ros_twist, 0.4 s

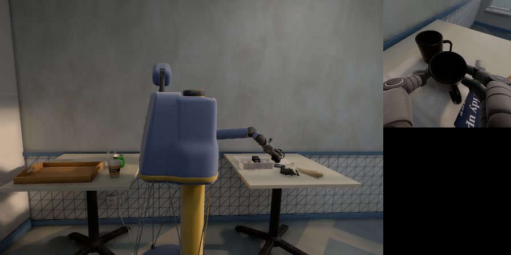R -906 -510 65, -70 -36 -62, -46 89 0, 68, tips 0 -46 176, 15 46 178, -15 43 178. Camera -34 1252 566, -7 -99 -15, -100 7 2

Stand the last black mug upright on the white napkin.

twist: {linear: {x: 0.000, y: -0.001, z: -0.002}, angular: {x: 0.00, y: 0.00, z: 0.00}}
gripper: {position: 0.073}
thumb: {thumb_x: 0.000, thumb_y: -0.093, thumb_z: 0.022}
index: {index_x: 0.000, index_y: 0.078, index_z: 0.015}
middle: {middle_x: 0.000, middle_y: 0.075, middle_z: 0.015}
